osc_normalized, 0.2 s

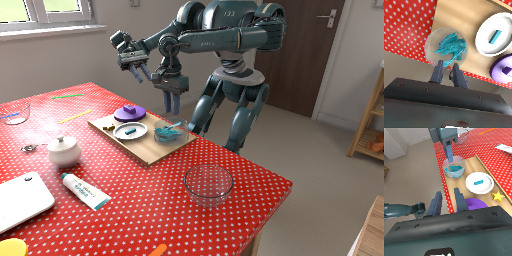R 518 -45 910, 10 82 -57, 99 -13 -1, 30. L 567 157 857, 0 0 -100, 8 -100 0, 24. Base. Camera 1056 683 1196, -65 -58 -50, -67 74 0

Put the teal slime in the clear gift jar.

[0.000, 0.000, 0.000, 0.000, 0.000, 0.000, 0.45, 0.032, -0.061, -0.080, 0.006, 0.006, -0.070, 0.62, 0.000, 0.000, 0.000]
